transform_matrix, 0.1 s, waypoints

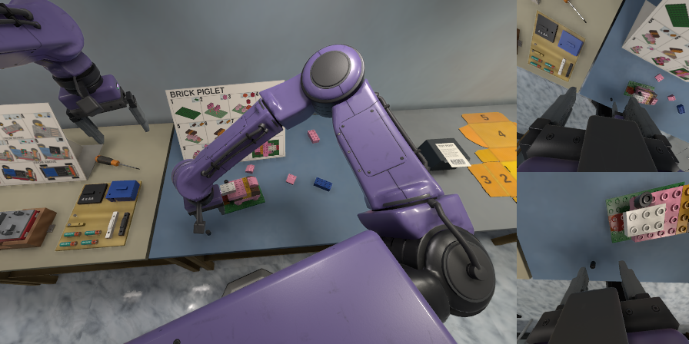R 382 22 101, 0 -1 -100, -9 -100 1, 57. L 560 146 340, 0 0 -100, 0 -100 0, 94. Base. Camera 114 -26 695, 50 -21 -84, -38 -92 0
right matrix: 0.996 -0.086 0.001 0.382 -0.086 -0.996 -0.006 0.022 0.001 0.005 -1.000 0.101; gripper: 0.057
left matrix: 1.000 0.000 0.000 0.560 0.000 -1.000 0.000 0.146 0.000 0.000 -1.000 0.340; gripper: 0.094
base: 0.000 0.000 0.000

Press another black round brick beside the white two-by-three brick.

right matrix: 0.997 -0.076 -0.002 0.354 -0.076 -0.997 -0.004 0.053 -0.001 0.004 -1.000 0.056
left matrix: 1.000 0.000 0.000 0.560 0.000 -1.000 0.000 0.145 0.000 0.000 -1.000 0.339
